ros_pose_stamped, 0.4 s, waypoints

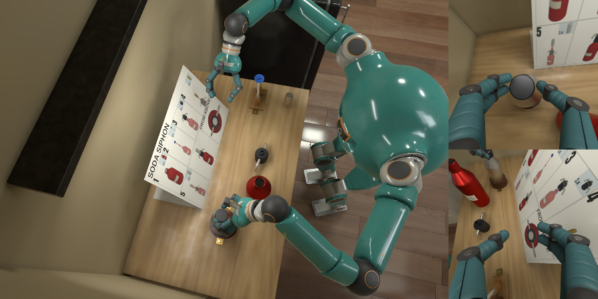R 578 -152 1051, 33 59 -73, 87 -49 0, 46, tips 0 -32 146, 12 31 146, -12 31 147. L 640 243 997, 61 -19 -77, -46 -87 -15, 42, tips 0 30 145, 12 -26 145, -12 -32 147. Base. Camera 616 454 2028, -2 -38 -92, -99 15 -5
right_pose: {position: {x: 0.5776, y: -0.1522, z: 1.0509}, orientation: {x: -0.804, y: -0.469, z: -0.314, w: 0.186}}
right_gripper: {position: 0.0460}
right_thumb: {thumb_x: 0.0000, thumb_y: -0.0322, thumb_z: 0.1457}
right_index: {index_x: 0.0115, index_y: 0.0306, index_z: 0.1462}
right_middle: {middle_x: -0.0115, middle_y: 0.0311, middle_z: 0.1470}
left_pose: {position: {x: 0.6400, y: 0.2433, z: 0.9974}, orientation: {x: 0.907, y: -0.251, z: 0.338, w: 0.012}}
left_gripper: {position: 0.0421}
left_thumb: {thumb_x: 0.0000, thumb_y: 0.0304, thumb_z: 0.1452}
left_index: {index_x: 0.0115, index_y: -0.0258, index_z: 0.1453}
left_middle: {middle_x: -0.0115, middle_y: -0.0317, middle_z: 0.1467}
base: {forward: 0.0000, left: 0.0000, turn_left: 0.000}

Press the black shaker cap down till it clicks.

right_pose: {position: {x: 0.5777, y: -0.1520, z: 1.0510}, orientation: {x: -0.804, y: -0.469, z: -0.314, w: 0.186}}
right_gripper: {position: 0.0461}
right_thumb: {thumb_x: 0.0000, thumb_y: -0.0328, thumb_z: 0.1458}
right_index: {index_x: 0.0115, index_y: 0.0307, index_z: 0.1461}
right_middle: {middle_x: -0.0115, middle_y: 0.0309, middle_z: 0.1470}
left_pose: {position: {x: 0.6401, y: 0.2433, z: 0.9975}, orientation: {x: 0.907, y: -0.251, z: 0.338, w: 0.012}}
left_gripper: {position: 0.0458}
left_thumb: {thumb_x: 0.0000, thumb_y: 0.0318, thumb_z: 0.1452}
left_index: {index_x: 0.0115, index_y: -0.0308, index_z: 0.1463}
left_middle: {middle_x: -0.0115, middle_y: -0.0307, middle_z: 0.1467}
